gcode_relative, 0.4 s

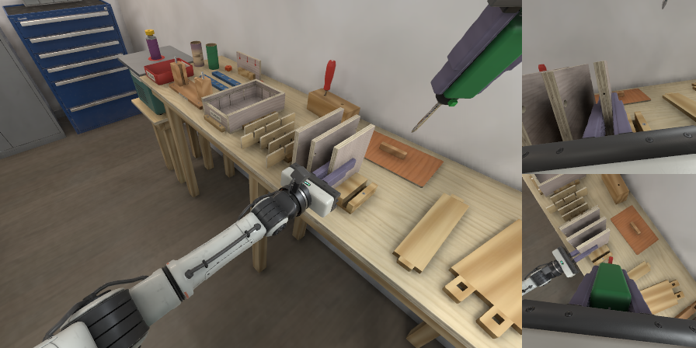R 500 -281 351, 39 0 -92, -1 -100 0, 42. L 625 -212 97, 65 -76 0, -76 -65 0, 12. Base. Head 0 43. Camera 154 0 497, 73 0 -68, 0 -100 0

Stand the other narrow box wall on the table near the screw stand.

T1 G91 G1 X0.0 Y0.0 Z0.0 A0.0 B0.0 C0.0 S31.5
T2 G91 G1 X-6.5 Y7.5 Z74.6 A-0.1 B0.2 C0.0 S0.0
